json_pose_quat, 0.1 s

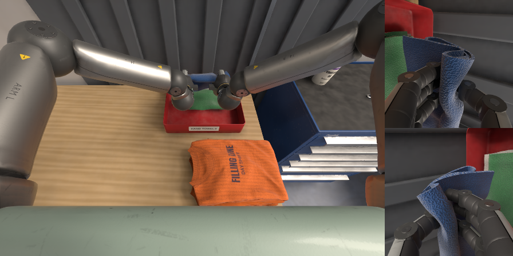R 707 -123 1021, 92 0 -40, -40 0 -92, 6, tips 0 -10 147, 23 4 146, 0 13 148, -23 4 147. L 704 32 1019, 91 0 -41, 41 1 91, 7, tips 0 12 146, 23 -3 146, 0 -12 147, -23 -3 146. Base. Head 0 57. Camera 126 0 1507, 54 0 -84, 0 -100 0
{"right": {"position": [0.707, -0.123, 1.021], "rotation": [0.388, -0.593, 0.590, -0.387], "gripper": 0.006, "thumb": [0.000, -0.010, 0.147], "index": [0.023, 0.004, 0.146], "middle": [0.000, 0.013, 0.148], "ring": [-0.023, 0.004, 0.147]}, "left": {"position": [0.704, 0.032, 1.019], "rotation": [0.386, 0.592, 0.595, 0.383], "gripper": 0.007, "thumb": [0.000, 0.012, 0.146], "index": [0.023, -0.003, 0.146], "middle": [0.000, -0.012, 0.147], "ring": [-0.023, -0.003, 0.146]}, "base": [0.000, 0.000, 0.000], "head": [0.000, 1.000]}

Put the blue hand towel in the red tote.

{"right": {"position": [0.729, -0.132, 1.018], "rotation": [0.380, -0.599, 0.596, -0.377], "gripper": 0.000, "thumb": [0.000, 0.009, 0.138], "index": [0.023, -0.003, 0.143], "middle": [0.000, 0.003, 0.143], "ring": [-0.023, -0.003, 0.144]}, "left": {"position": [0.725, 0.023, 1.016], "rotation": [0.376, 0.595, 0.602, 0.377], "gripper": 0.000, "thumb": [0.000, -0.004, 0.139], "index": [0.023, 0.003, 0.144], "middle": [0.000, -0.003, 0.144], "ring": [-0.023, 0.003, 0.143]}}
